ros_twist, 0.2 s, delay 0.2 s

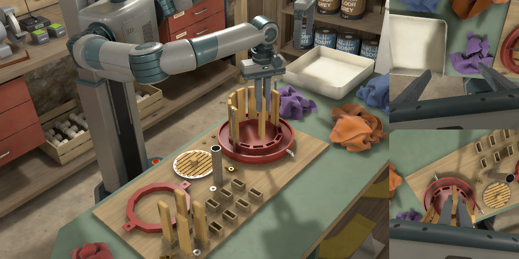R 693 -128 223, -1 0 -100, -74 -67 1, 11. L 666 340 257, 0 0 -100, 0 -100 0, 128. Base. Camera 1143 -1193 967, -46 68 -58, 86 51 -9

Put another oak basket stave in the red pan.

right_twist: {linear: {x: 0.030, y: 0.180, z: -0.008}, angular: {x: -0.02, y: 0.02, z: -0.32}}
right_gripper: {position: 0.000}
left_twist: {linear: {x: 0.000, y: 0.002, z: -0.001}, angular: {x: 0.00, y: 0.00, z: 0.00}}
left_gripper: {position: 0.128}
cmd_vel: {linear: {x: 0.000, y: 0.000}, angular: {z: 0.00}}
